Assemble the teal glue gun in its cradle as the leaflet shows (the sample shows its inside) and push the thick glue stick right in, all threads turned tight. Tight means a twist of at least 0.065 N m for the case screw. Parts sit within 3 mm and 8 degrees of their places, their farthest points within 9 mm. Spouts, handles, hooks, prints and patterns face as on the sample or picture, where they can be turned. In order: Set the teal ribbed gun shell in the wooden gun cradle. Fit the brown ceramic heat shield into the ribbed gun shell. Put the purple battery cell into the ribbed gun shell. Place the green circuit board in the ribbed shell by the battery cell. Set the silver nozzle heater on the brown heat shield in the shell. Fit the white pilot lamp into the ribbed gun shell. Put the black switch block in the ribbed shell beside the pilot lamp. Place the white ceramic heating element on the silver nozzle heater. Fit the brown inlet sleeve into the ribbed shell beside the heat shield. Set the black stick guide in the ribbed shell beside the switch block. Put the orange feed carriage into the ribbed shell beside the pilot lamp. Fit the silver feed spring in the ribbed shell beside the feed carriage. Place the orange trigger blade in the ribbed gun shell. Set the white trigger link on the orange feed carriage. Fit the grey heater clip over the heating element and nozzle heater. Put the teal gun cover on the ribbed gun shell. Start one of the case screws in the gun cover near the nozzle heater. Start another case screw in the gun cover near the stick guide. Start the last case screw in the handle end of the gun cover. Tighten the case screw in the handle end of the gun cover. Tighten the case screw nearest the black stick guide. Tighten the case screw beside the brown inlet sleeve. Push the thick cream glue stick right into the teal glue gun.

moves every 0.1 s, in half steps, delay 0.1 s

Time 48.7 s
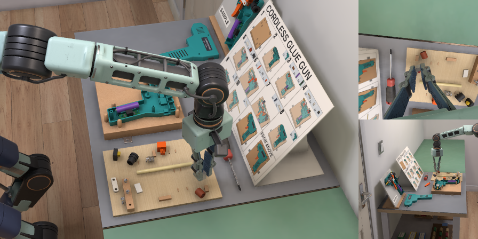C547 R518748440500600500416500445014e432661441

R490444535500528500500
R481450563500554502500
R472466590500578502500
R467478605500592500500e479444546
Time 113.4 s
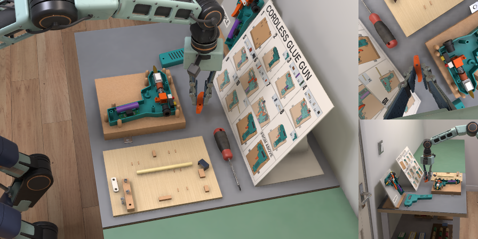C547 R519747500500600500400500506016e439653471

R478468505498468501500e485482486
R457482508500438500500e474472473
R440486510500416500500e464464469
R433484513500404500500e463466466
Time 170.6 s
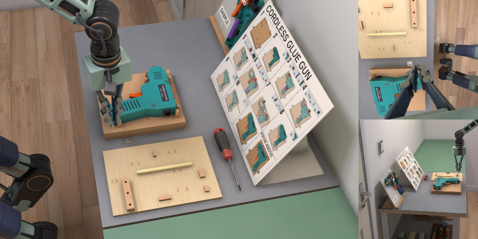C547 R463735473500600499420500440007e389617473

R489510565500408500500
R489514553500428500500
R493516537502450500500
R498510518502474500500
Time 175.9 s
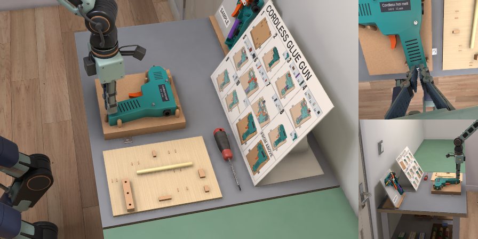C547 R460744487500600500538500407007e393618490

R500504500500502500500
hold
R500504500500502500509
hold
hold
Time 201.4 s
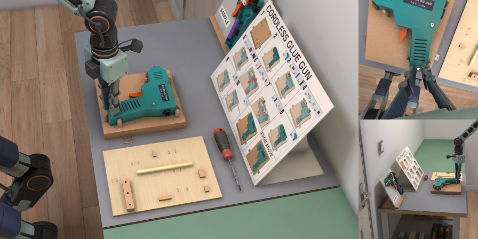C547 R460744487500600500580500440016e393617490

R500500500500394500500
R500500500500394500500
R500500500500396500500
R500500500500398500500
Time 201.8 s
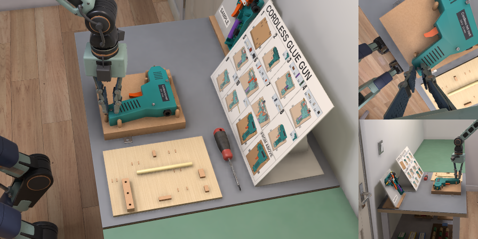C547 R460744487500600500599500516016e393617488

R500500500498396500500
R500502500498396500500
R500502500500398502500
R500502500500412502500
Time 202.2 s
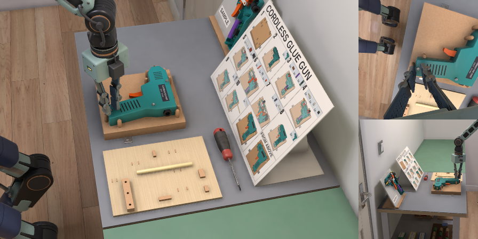C547 R460744487500600499559501581016e393617486

R500500500500434500500
R500500500500462500500
hold
hold
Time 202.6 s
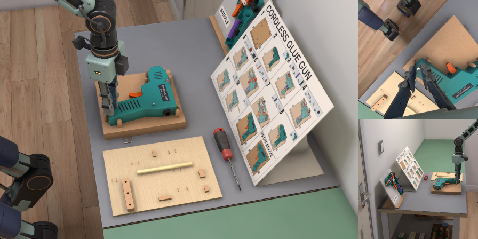C547 R460744487500600499531501595016e393617485

hold
R500502500
R500502500502500500484
R500502500
hold
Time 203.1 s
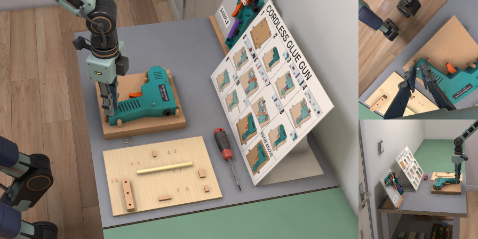C547 R460745487500600500531500595009e394617485

hold
hold
hold
R500500500500504500500
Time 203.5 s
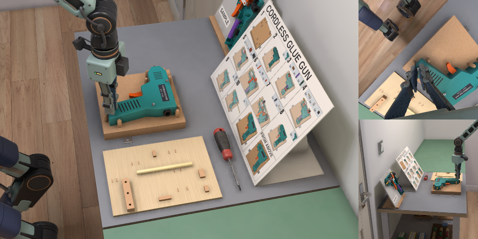C547 R460745487500600500531500595007e394617485

R500500500500526500500
R500500500500554500500
R500500500500578500500
R500500500500596500500
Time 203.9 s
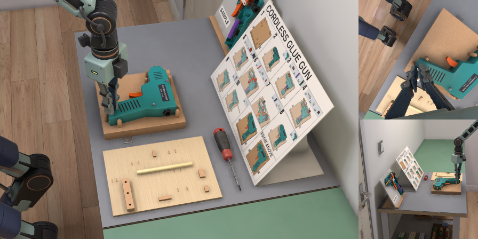C547 R460745487500600500563500577007e394617486

R500500500500602500500
R500500500500604500500
R500500500500604500500
R500500500500606500500
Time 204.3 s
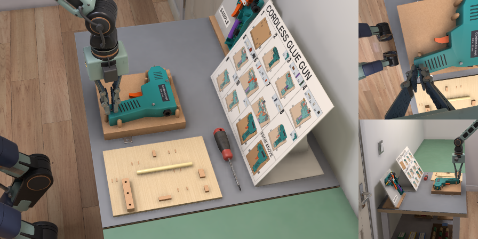C547 R460745487500600500599500511007e393617488

R500500502500606500500
R502500500500606500500
R502500500500606500500
R500500500500602500500
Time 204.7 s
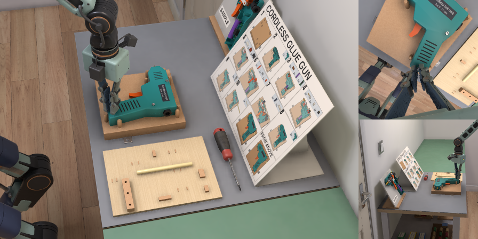C547 R460745487500600500578500437007e394618491

R500500498500588500500
R500500500500568500500e500500500
R500500500500538500500
R500500500500514500500
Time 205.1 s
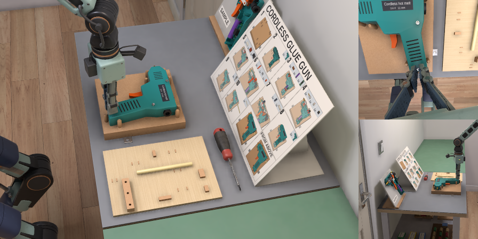C547 R460745487500600500539500408007e394618491

hold
hold
R500500500500500500510
R500500500500500500509
hold
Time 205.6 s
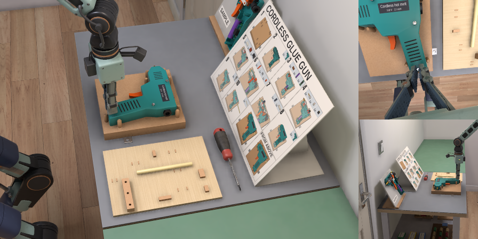C547 R460745487500600500538500407010e394618491

hold
hold
hold
R500500500500456500500
R498500500500410500500
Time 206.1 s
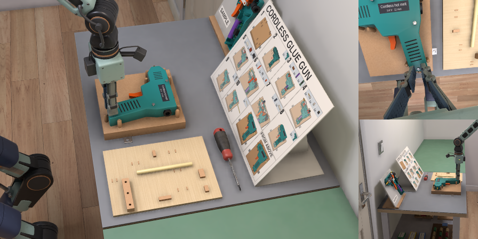C547 R460744487500600500541500409016e393618491

R500500498500394500500
R500500498498400500500
R500502500500438500500
R500502502500478500484
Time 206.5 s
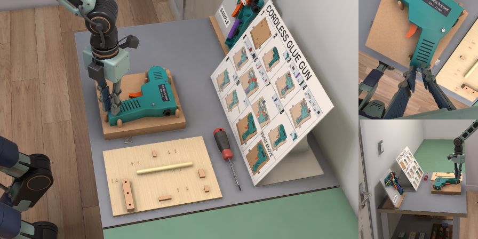C547 R460744487500600499591500459016e393617489

R500502500
hold
hold
hold
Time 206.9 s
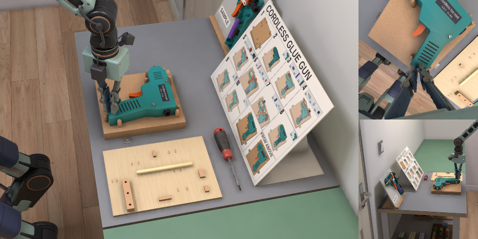C547 R460745487500600500593500463008e393617489

hold
R500502500500508500500
R500502500500544500500
R500502500500586500500
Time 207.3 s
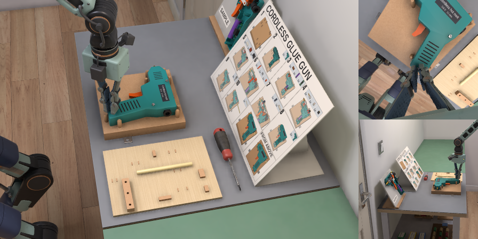C547 R460745487500600500590500457007e393617489

R500502500500604500500
R500502500500602500500
R500500500500562500500
R500500500500524500510
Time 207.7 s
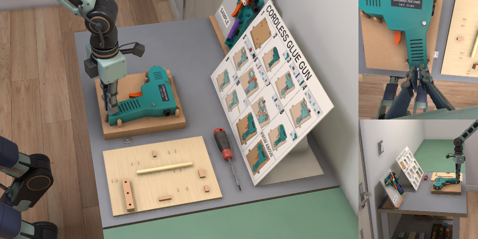C547 R460745487500600500542500409007e393618492

R500500500500506500509
hold
R500502500
hold
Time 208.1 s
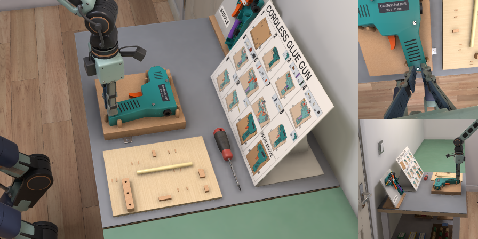C547 R460745487500600500538500407016e393618492

hold
R500488500
R502478500500494500500
R506482501500468500500
R512492503500438500500
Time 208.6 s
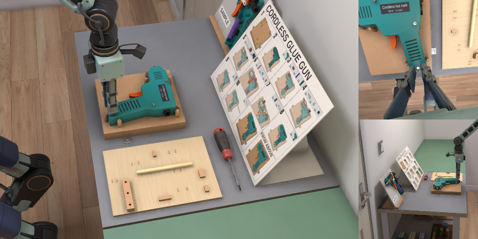C547 R460742487500600500542500409016e392617491

R516496504500414500500
R516498502500402500500
R516498502500398500500
R518496504500396500500
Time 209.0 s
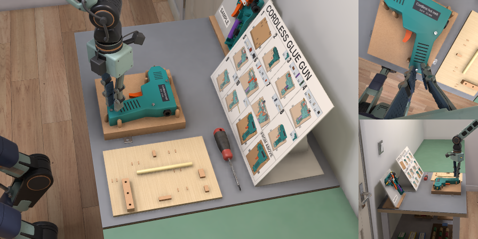C547 R464741488500600500589500454016e394618490

R518496504500398500500
R518498502500398500500
R518498502500396500500
R518496504500398500500
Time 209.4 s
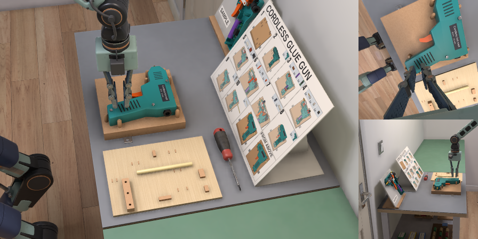C547 R468740488500600500595500530016e397619488

R518498504500398500500
R518498504500398500500
R518498504500396500500
R516500502500396500500
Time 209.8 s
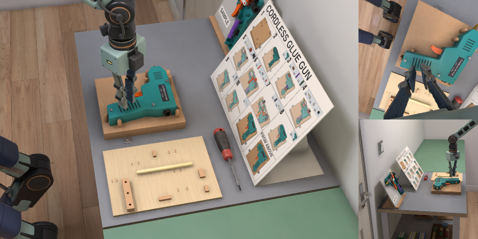C547 R471740489500600500547501588016e400620486

R516500502500396500500
R516500504500398500500
R516500504500398498500
R516502504500398500500
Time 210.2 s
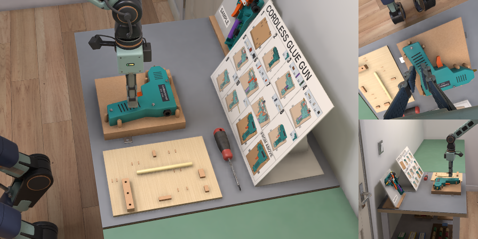C547 R475740490500600500471500596016e402621483

R516502502500396500500
R518502504500396500500
R514504501500398500500e514510475
R514504503500396500500
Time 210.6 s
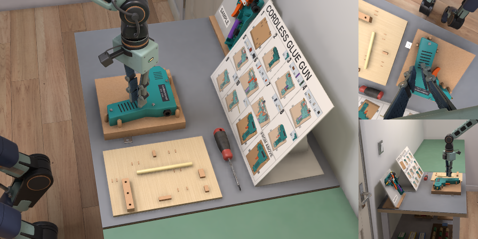C547 R478740491500600500412500547016e406623479

R516504502500398500500
R516504504500398500500
R516504504500398498500
R514504503500398498500
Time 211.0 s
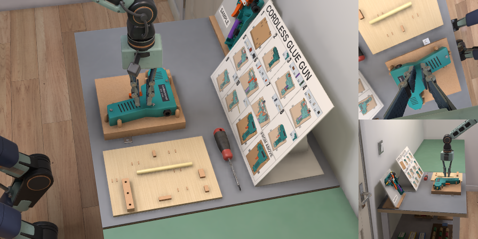C547 R482741491500600500404500471016e409625474

R518504504500400500500
R519504505500408500500
R520506503500428500500
R516506502500452500500
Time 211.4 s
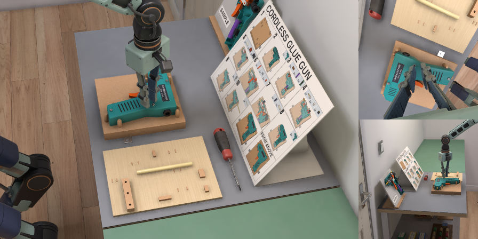C547 R486742492500600500446500416016e413628469

R510510502500474500500
R504512501
R500510500
hold
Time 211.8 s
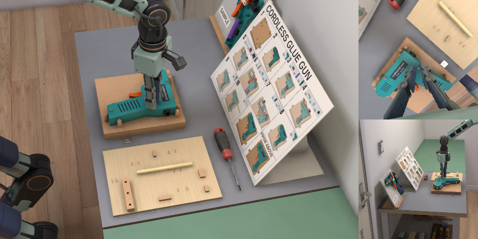C547 R488744492500600500461500408016e416630468

hold
hold
hold
R502502500500500498484
hold
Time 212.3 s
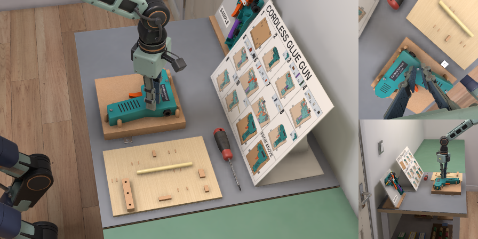C547 R488744492500600500461500408016e415630468

hold
hold
hold
hold
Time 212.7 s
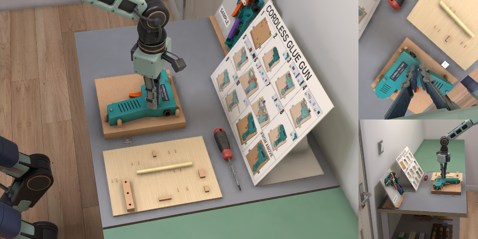C547 R488745492501600500461500408008e415630468

R500500500500504500500
R500500500500528500500
R500500500500556500500
R500500500500584500500
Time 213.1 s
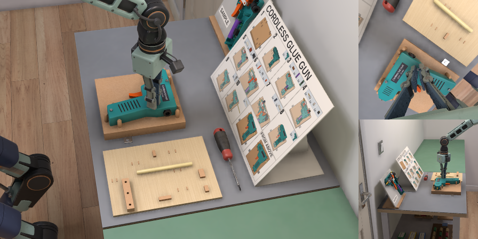C547 R488745492501600500442500418007e415629470

R500500500500602500500
R500500502500610500500
R500500502500612500500
R500500500502610500500
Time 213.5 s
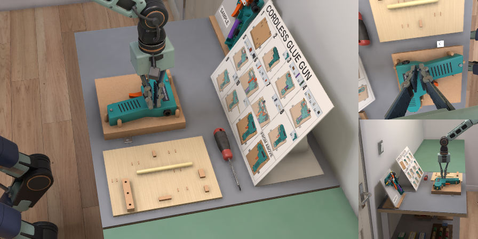C547 R488745492500600499401500486007e414628476

R500500500502610500500
R500500500500612500500
R500500500500610500500
R500500500500612500500
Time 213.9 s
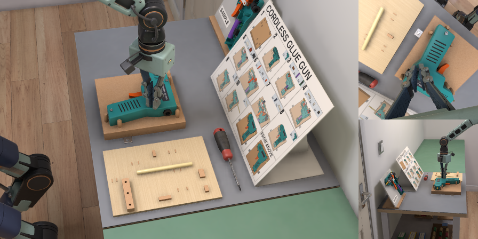C547 R487745492500600500423500564007e414627482

R500500500500612500500
R502500499500612500500
R502500499502612499500
R502500499500612498500
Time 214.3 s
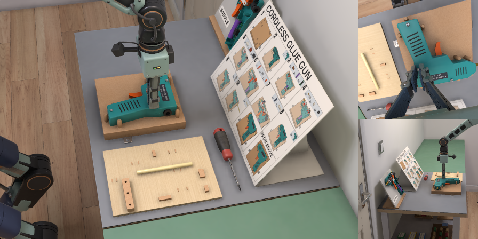C547 R487745492500600500497500600007e413627487

R502500500500610500500
R502500500500612500500
R500500498500612498500
R500500498500610498500
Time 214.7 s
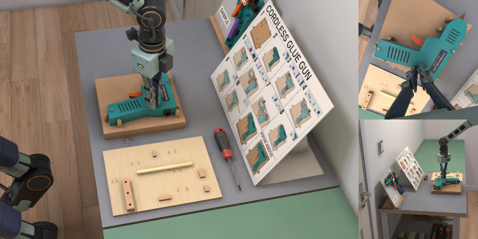C547 R487745492500600500573500569007e413627493

R500500498500612500500
R500500498500612500500
R500500498500610498500
R500500498500610498500
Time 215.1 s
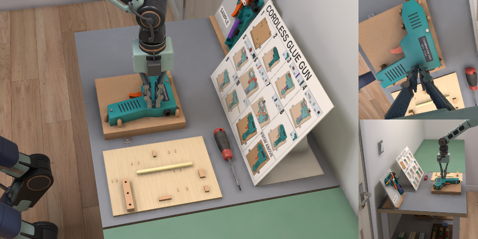C547 R488745492500600500600500492007e413628499

R500500498500612500500
R500500498500612500500
R500500498500610498500
R499498498500594500500
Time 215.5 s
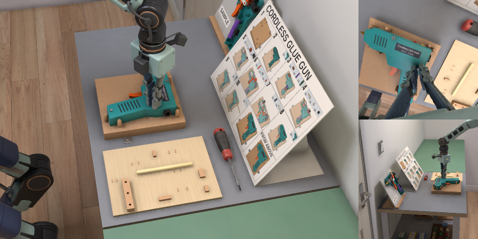C547 R488745492500600500560500420007e413630505

R498498500500572500500
R500500500500540500500
hold
hold
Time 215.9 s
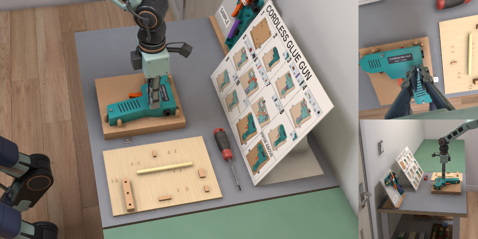C547 R488745492500600500530500405007e413631508

R500498500500500500510
R500498500500500500509
hold
hold
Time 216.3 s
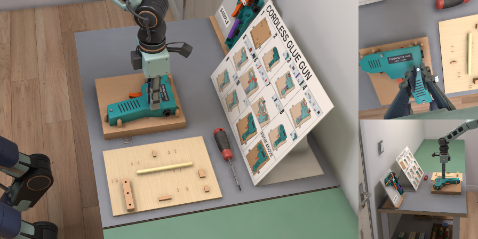C547 R488744492500600500530499405016e413630508

R500500500500494500500
R500500500500470500500
R500498500500440500500
R500496498500412500500
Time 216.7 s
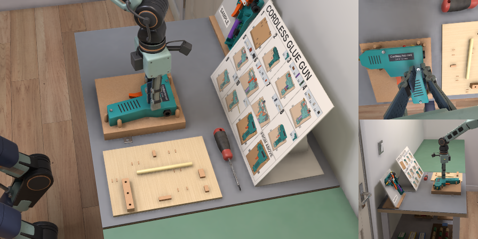C547 R488744492500600500551500414016e413630506

R500498500500394500500
R500498500500384500500
R500500500500384500500
R500500500500384500500
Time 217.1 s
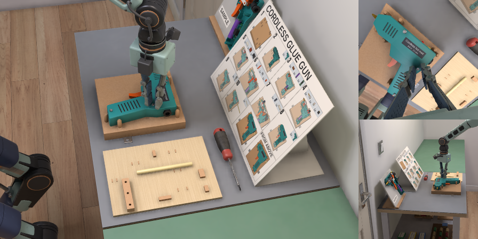C547 R488744492500600500598500481016e413628499

R500500500500384500500
R500500500500384500500
R500500500500384500500
R500500500500382500500
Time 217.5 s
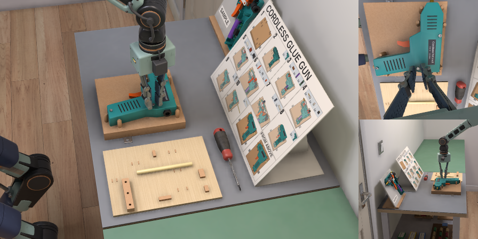C547 R488744492500600500577500564016e413627493

R500500500500384500500
R500500500500384500500
R500500500500384500500
R500500500498382500500
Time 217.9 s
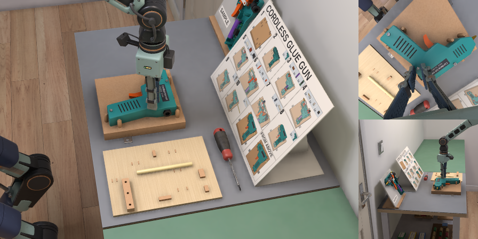C547 R488744492500600500500500600016e413627488

R500500500498382500500
R500500500500382502500
R500500498500382502500
R500500500500382500500
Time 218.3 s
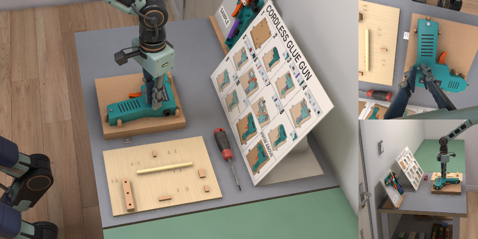C547 R488744492500600499422500563016e414627482

R500500502500384500500e504502466
R500502500500384500500
R500502498500384500500
R500500500500382500500
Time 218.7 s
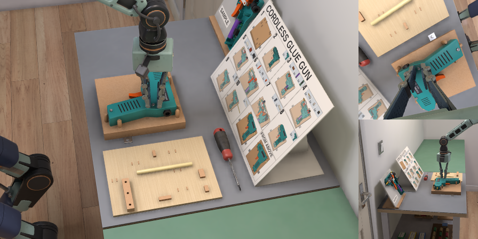C547 R488744492500600499402500479016e415628475

R500500500500384500500
R500502500500382500500
R500502500500386500500
R500500500500404500500
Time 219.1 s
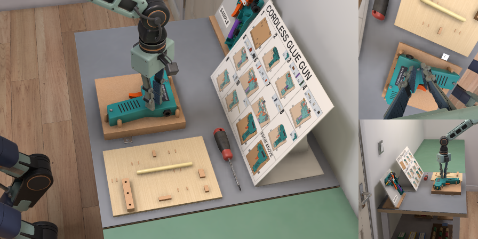C547 R488744492500600500453500412016e416630469

R500500500500424500500
R500500502500458500500
R500500502500486500500
hold
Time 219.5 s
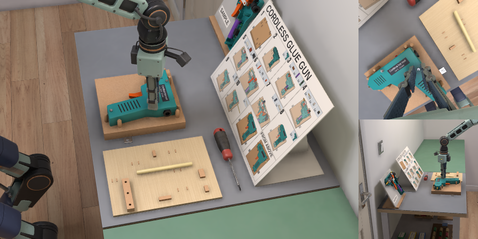C547 R488744492500600500487500401016e416631466

hold
R500502498
R500502498500500500484
hold
hold
